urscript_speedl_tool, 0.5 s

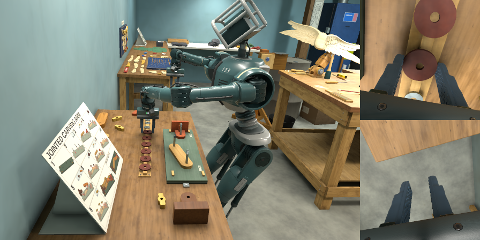R -9 470 1705, -2 100 0, -100 -2 -5, 25. L -133 602 1304, -1 100 0, -100 -1 -9, 46. Base. Camera 631, 2 38 93, 100 -6 0

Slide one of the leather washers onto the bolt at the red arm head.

speedl(in_tool([0.000, 0.000, 0.000, 0.00, 0.00, 0.00]), a=5) # right
rq_move(196) # right
speedl(in_tool([0.020, -0.107, -0.129, 0.00, 0.07, 0.00]), a=5) # left
rq_move(171) # left
set_base([0.000, 0.000, 0.000])
